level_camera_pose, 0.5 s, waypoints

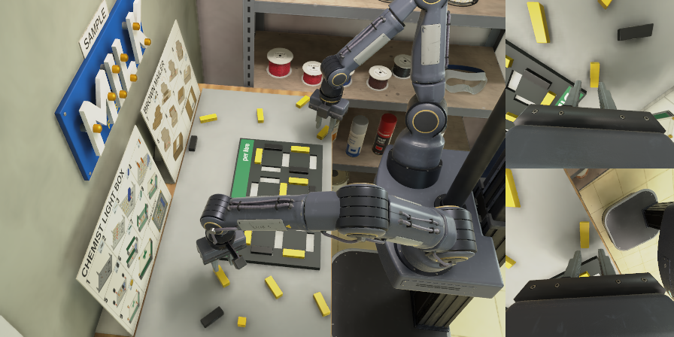R 237 1057 1045, 0 100 0, 85 0 -52, 32. L -69 1062 562, 0 100 0, -90 0 -44, 32. Base. Camera 2008, 0 77 64, 100 -1 0
R559764511500600500585500448032 L483765390500600500410500456032 B500500500

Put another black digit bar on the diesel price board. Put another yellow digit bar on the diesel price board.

R561770519500600500580500440032 L481770388499600499414499448032
